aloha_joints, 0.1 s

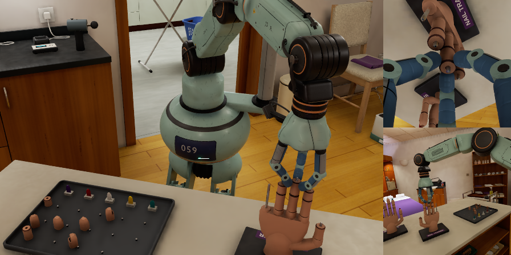R joints -31 39 55 -3 80 -81, 530 316 227, -2 0 -100, -38 93 1, 16, tips 0 -16 146, 15 8 147, -14 8 147. Torso joints 285. Base. Camera 1192 267 684, -85 -21 -48, -25 97 1
[-0.540, 0.687, 0.964, -0.056, 1.397, -1.409, 0.11, 0.000, -0.016, 0.146, 0.015, 0.008, 0.147, -0.014, 0.008, 0.147, 0.285, 0.000, 0.000, 0.000]

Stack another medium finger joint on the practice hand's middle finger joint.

[-0.536, 0.677, 0.943, -0.055, 1.427, -1.415, 0.17, 0.000, -0.021, 0.146, 0.019, 0.011, 0.147, -0.018, 0.011, 0.147, 0.285, 0.000, 0.000, 0.000]
